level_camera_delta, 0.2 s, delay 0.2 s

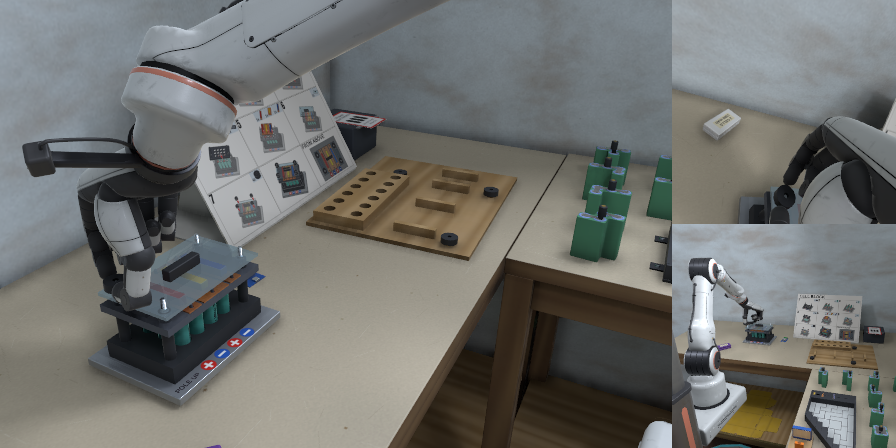R -240 372 593, -11 99 -3, -57 -3 82, 16, tips 24 40 155, 24 93 157, 9 61 105, -14 57 94, -30 55 84. Base. Camera 469, 0 44 90, 100 0 0

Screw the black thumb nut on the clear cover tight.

R500499501500497502498t500503500i500497500m500500500r500500500l500500500 B500500500
